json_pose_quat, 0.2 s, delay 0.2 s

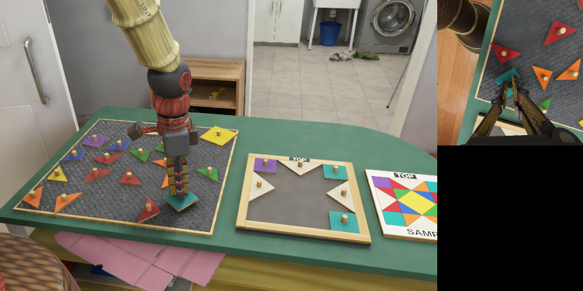R 470 -176 901, 0 0 -100, 91 42 0, 11. Camera -115 -404 1430, 82 19 -55, 22 -98 -1
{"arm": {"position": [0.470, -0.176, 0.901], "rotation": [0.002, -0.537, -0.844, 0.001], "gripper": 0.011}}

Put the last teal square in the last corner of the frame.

{"arm": {"position": [0.471, -0.225, 0.936], "rotation": [0.001, -0.461, -0.887, 0.001], "gripper": 0.008}}
